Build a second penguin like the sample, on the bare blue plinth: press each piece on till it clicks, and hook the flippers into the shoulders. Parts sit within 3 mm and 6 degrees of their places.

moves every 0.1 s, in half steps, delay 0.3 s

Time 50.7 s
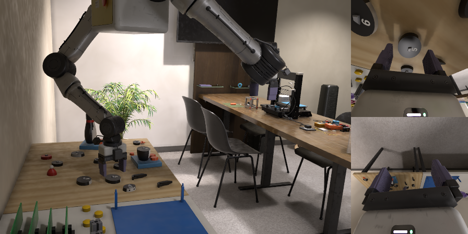C512 R588549579500600500546500411094e565511501 L443624547500600500578500563071e386527577

L500512500500500500460
L500506500500500500460
L500502500500500500460
hold
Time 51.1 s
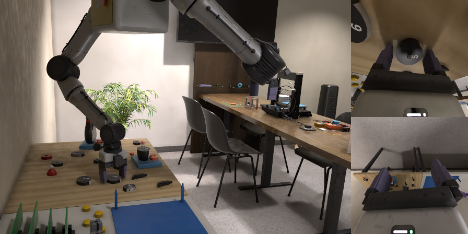C512 R588549579500600500546500411094e565511501 L443629547500600500578500563071e389529577

L500500500500502500460
L500500500500502500460
L501496502500500500490
L501472504500500500490
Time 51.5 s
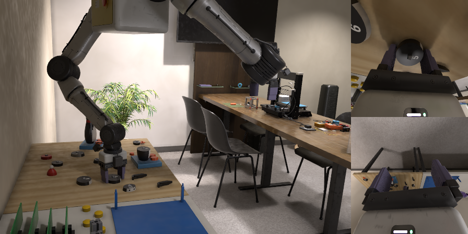C512 R588549579500600500546500411094e565511501 L443629547500600500578500563057e389529577

L505446511500504500490
L517428537500510500500
L534424567500514500500
L545434591500516500500
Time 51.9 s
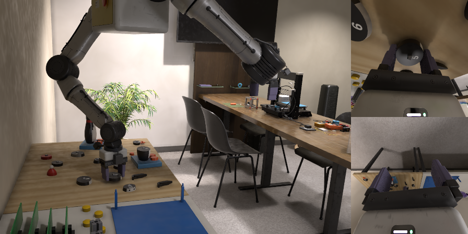C512 R588549579500600500546500411094e565511501 L443624548500600500579500562057e386527578

L551444600500518500500
L555456605500518500500
L556466607500516500500
L554476609500516500500
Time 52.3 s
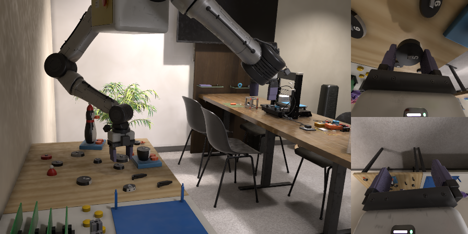C512 R588549579500600500546500411094e565511501 L451610564500600500585500553057e383527591

L553482605500516500500e532516576
L545488591502514499500e530512562
L534492569502510499500e524508549
L517498539500506500500e515502529
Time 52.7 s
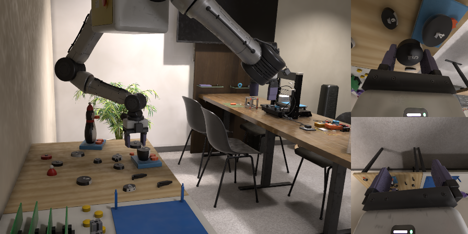C512 R588549579500600500546500411094e565511501 L463604586500600500591500542057e389531608

L508500514
hold
hold
hold
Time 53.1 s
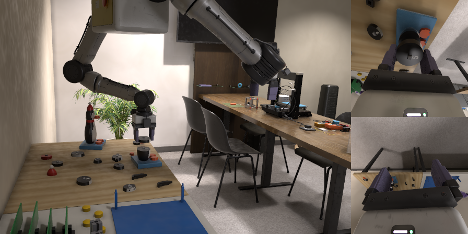C512 R588549579500600500546500411094e565511501 L468603596500600500593500538057e392531615

hold
L498514499
L498528499500498500500
L500534500
L500530500
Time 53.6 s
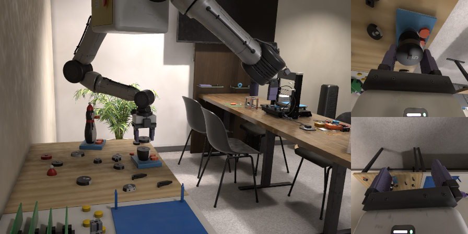C512 R588549579500600500546500411094e565511501 L468604596500600500593500538057e392532614

L500522500
L500516500
L500516500
L500518500
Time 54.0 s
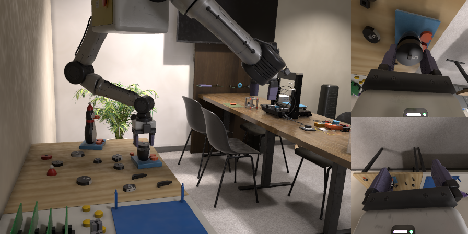C512 R588549579500600500546500411094e565511501 L467610596500600500592500539057e394533613

L500518500
L500524500
L498526501
hold
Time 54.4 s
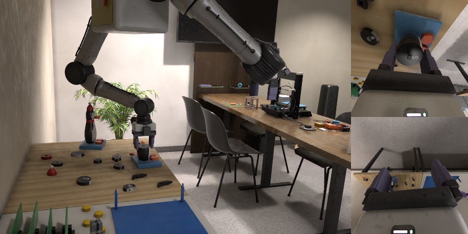C512 R588549579500600500546500411094e565511501 L468612596500600500592500539057e395533613

hold
L500512500
L500502500500500500510
L500500500
hold
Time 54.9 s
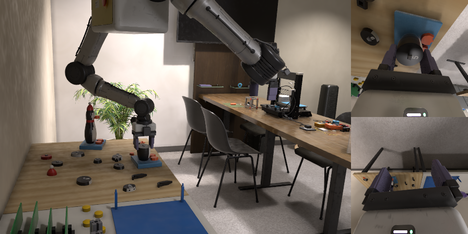C512 R588549579500600500546500411094e565511501 L468612596500600500592500539057e395533613

hold
hold
hold
L500494500500502500500
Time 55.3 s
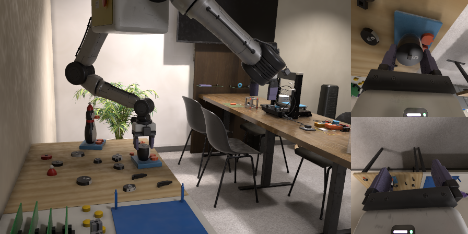C512 R588549579500600500546500411094e565511501 L468612596500600500592500539059e395533613

L497474497500506500500
L488454487500516500500
L461456457500538500500
L431474426500558500515e463474510
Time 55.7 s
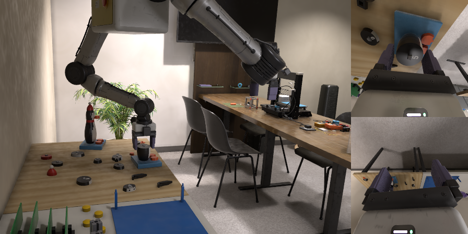C512 R588549579500600500546500411094e565511501 L468611596500600500593500538067e394533614

L412494404500570500500e463476502
L409508399500574500500e472482498
L411520401500576500500e484490494
L412528404500574500500
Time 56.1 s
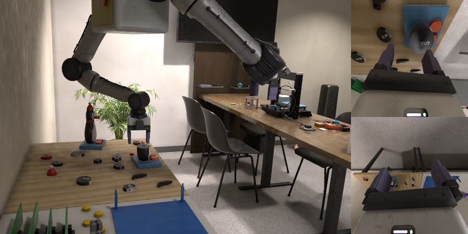C512 R588549579500600500546500411094e565511501 L458604585500600500600500508067e387528616

L412536404500574500500
L415542406500574500500
L417546407499574502500
L420548411499570502500
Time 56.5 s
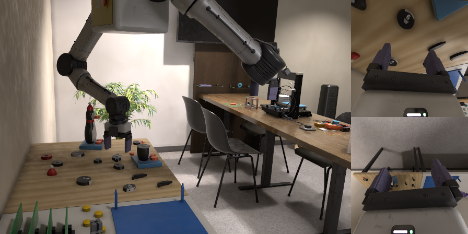C512 R588549579500600500546500411094e565511501 L439608565500600500590500456082e385527614

L432542424500560500500
L446532443500548500500
L470518469498528501500
hold
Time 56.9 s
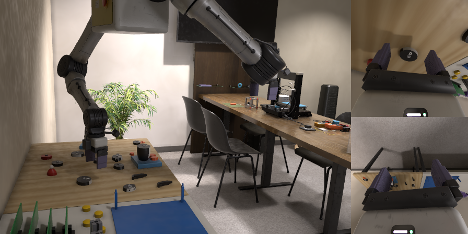C512 R588549579500600500546500411094e565511501 L422618546500600501556501417082e388531606

hold
hold
L500516500
L501532502
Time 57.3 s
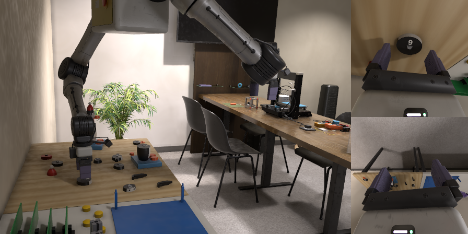C512 R588549579500600500546500411094e565511501 L417621540500600500540500408082e390532604

L502538501
L502530499
L500520500
L500512500500500500460
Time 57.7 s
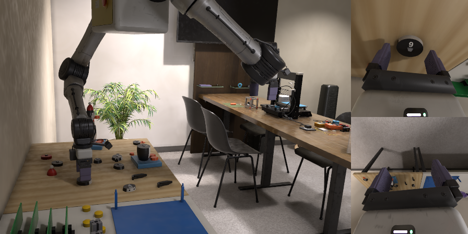C512 R588549579500600500546500411094e565511501 L417625541500600500541500409082e392533603

L500506500500500500460
L500502500500500500460
L500498500500500500460
L500498500500500500460
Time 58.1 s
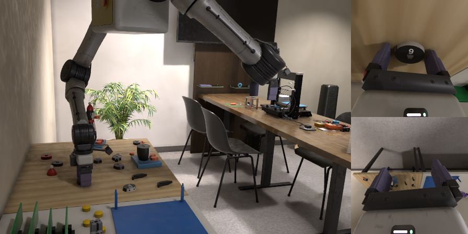C512 R588549579500600500546500411094e565511501 L417629541500600500541500409082e393534601

L500500500500500500490
L500496500500500500490
L505470503500500500490
L512440513
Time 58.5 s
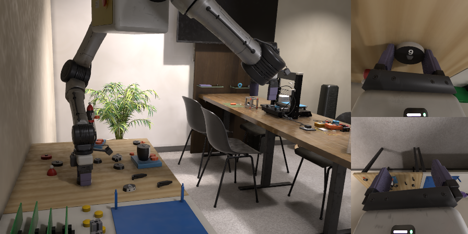C512 R588549579500600500546500411094e565511501 L417629541500600500541500409066e393534601

L534426540
L559426568
L579436588
L583444593500502500500
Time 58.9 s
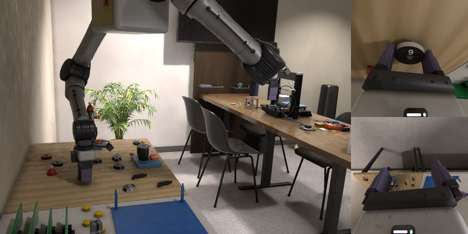C512 R588549579500600500546500411094e565511501 L419621542500600500541500409066e390532608

L585454594
L588462596502502499500e530494568
L590470597502502499500e535494565
L590476597e542494565
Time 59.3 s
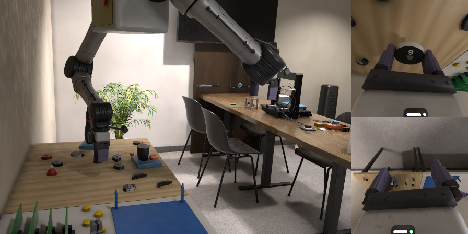C512 R588549579500600500546500411094e565511501 L434608560500600499540500408065e393530624

L591482599500502500500e545492564
L588488597
L574492585
L558494565
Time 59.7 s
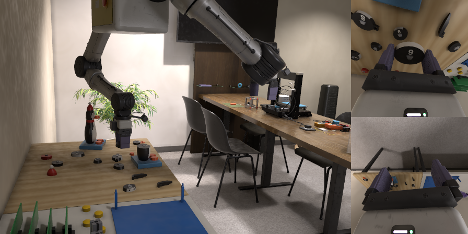C512 R588549579500600500546500411094e565511501 L453602579500600500539500408065e402528638

L531496535
L512498511
hold
hold
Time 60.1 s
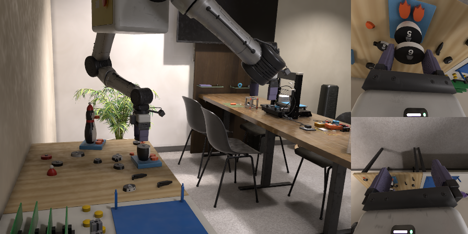C512 R588549579500600500546500411094e565511501 L467600595500600500538500408065e409527646

L500514500
L499530498
L501534498
L502530499
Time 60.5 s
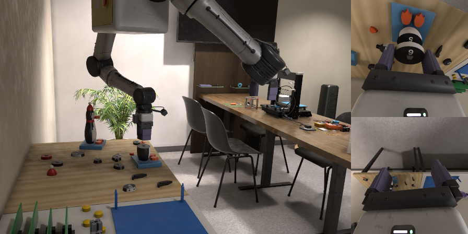C512 R588549579500600500546500411094e565511501 L467600596500600500538500408065e409527645

L501522502
L498518501
L500516500
L500516500
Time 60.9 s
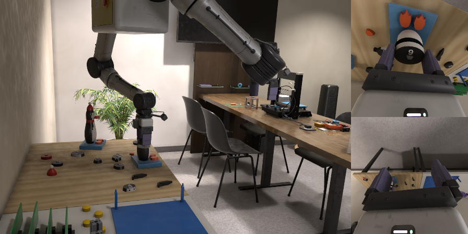C512 R588549579500600500546500411094e565511501 L468607596500600500538500408065e410528644

L500518500
L500526500
L500526500500500500500
hold
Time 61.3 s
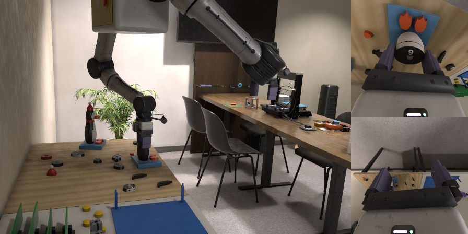C512 R588549579500600500546500411094e565511501 L467609596500600500538500408065e411529643

hold
hold
L500512500
L500502500500500500510
L500500500
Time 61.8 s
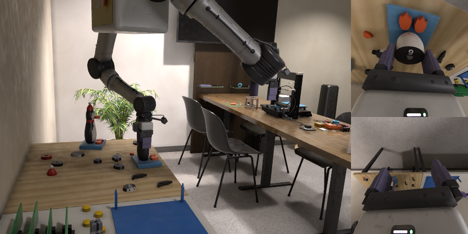C512 R588549579500600500546500411094e565511501 L468609596500600500538500408065e411529643

hold
hold
hold
hold
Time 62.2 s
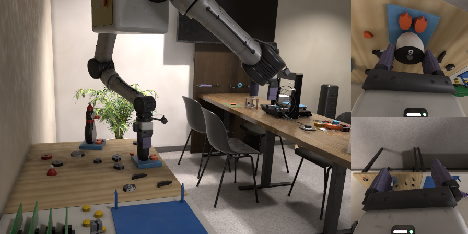C512 R588549579500600500546500411094e565511501 L468609596499600500538500408065e411529643

L498496501
L490472503500502500500
L473448506500506500500e471474523
L430456516500514500500e450454535
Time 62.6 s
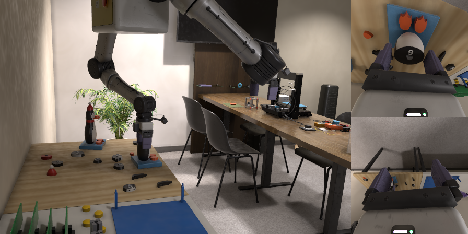C512 R588549579500600500546500411094e565511501 L468609596500600500538500408075e411529643

L387482526500520500491e434436544
L364504533500522500500e434428544
L364516533500522500500e442430535
L366526532500522500500
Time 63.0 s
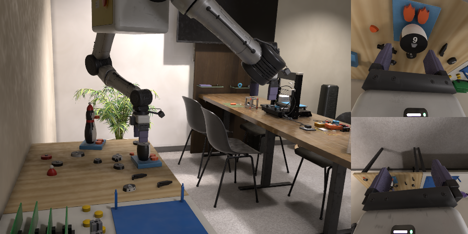C512 R588549579500600500546500411094e565511501 L458601598500600500532500405075e402520650

L367532530500522500500
L369540529500524500500
L373546530500524500500
L375550530500522500500
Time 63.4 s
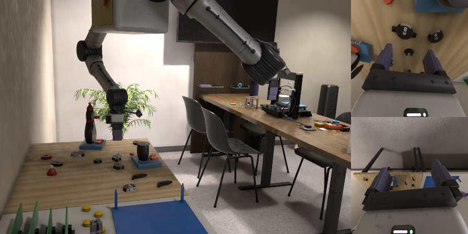C512 R588549579500600500546500411094e565511501 L430605605500600500517500401066e391507656

L375552530500522500500
L394544522500518500500
L418534517500514500500
L455520511500508500500
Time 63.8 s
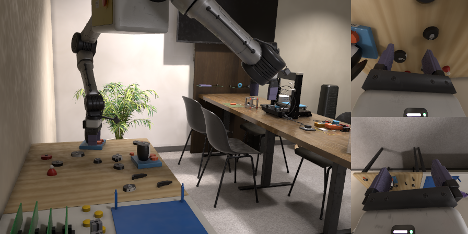C512 R588549579500600500546500411094e565511501 L403615611500600500500500400066e385503655

L485508504
hold
hold
L500500500
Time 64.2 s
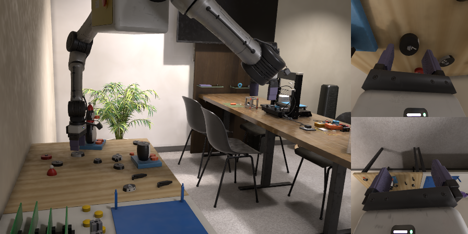C512 R588549579500600500546500411094e565511501 L389621614500600500491500400066e383503652

hold
L501510502
L502524501502502499500
L502534499
L502534499500502500500
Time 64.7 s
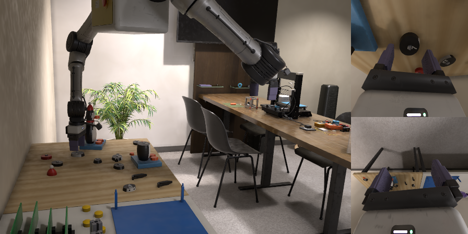C512 R588549579500600500546500411094e565511501 L389621614500600500491500400066e383503652

L500526500
L501516502
L498508501501500502460
L498502501501500502460
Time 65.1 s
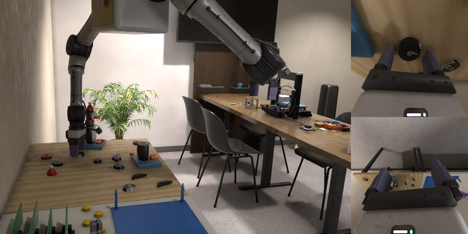C512 R588549579500600500546500411094e565511501 L389628614500600500490500401066e384508649

L500500500500500500460
L500500500500500500460
L500500500500500500460
L500500500500500500490
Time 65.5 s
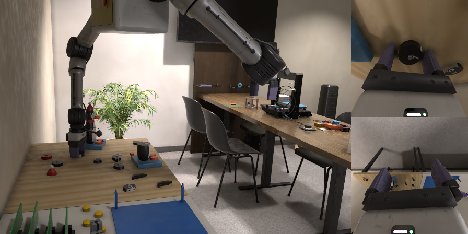C512 R588549579500600500546500411094e565511501 L389629614500600500490500401058e384509648

L502486499500496500490
L504462499500488500490
L522440496500470500500
L553430489500446500500
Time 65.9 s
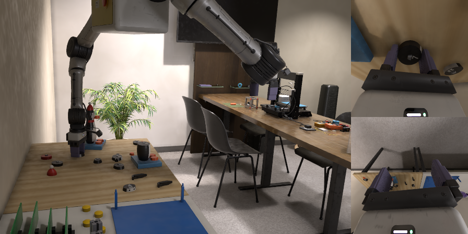C512 R588549579500600500546500411094e565511501 L389629614500600500490500401051e384508649

L584432480500428500500
L603440475500418500500
L613448474500414500500e495504491
L619452472499414498500e496518480
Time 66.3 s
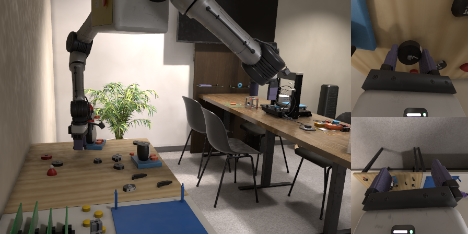C512 R588549579500600500546500411094e565511501 L396617613500600500518500402051e383501654

L618458470499414498500
L619464472502416499500
L621470472502416499500
L623476471500416500500
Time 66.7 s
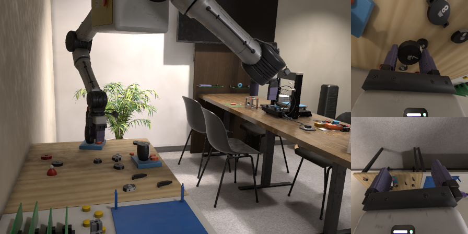C512 R588549579500600500546500411094e565511501 L419606607500600500571500429051e382504651

L623482471500414500500
L623484471500414500500
L613488472500422500500e537574404
L591490478500438500500e536560415
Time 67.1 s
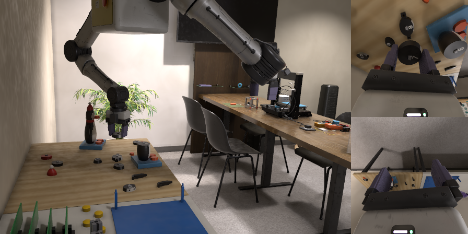C512 R588549579500600500546500411094e565511501 L444600601500600500599500483051e385517639

L561494487502458499500
L528496496
hold
L498500501499500498500
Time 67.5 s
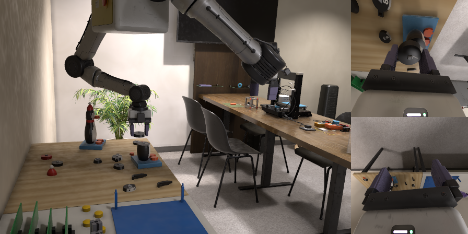C512 R588549579500600500546500411094e565511501 L466597596499600500594501534051e392530622

hold
L500500500500500500500
L500508500
L498522501500502500500
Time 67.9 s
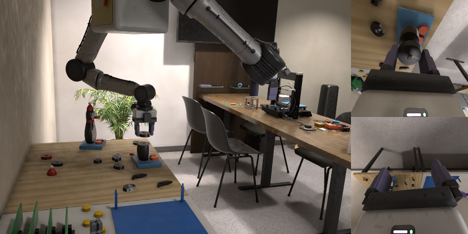C512 R588549579500600500546500411094e565511501 L468597596500600500592500538051e393530621

L498532499
L498532501
L500526500
L500520500
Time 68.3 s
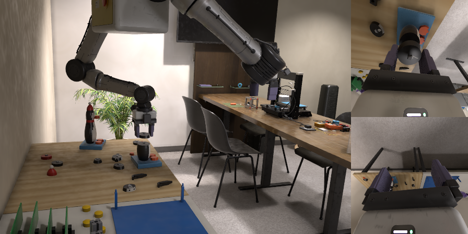C512 R588549579500600500546500411094e565511501 L467600596500600500593500538051e393531621

L500516500
L500516500
L500518500
L499524498
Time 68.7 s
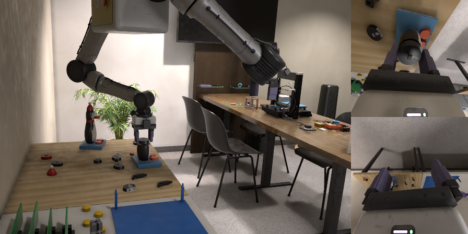C512 R588549579500600500546500411094e565511501 L467605596500600500593500538051e395531620

L499526498
hold
hold
hold
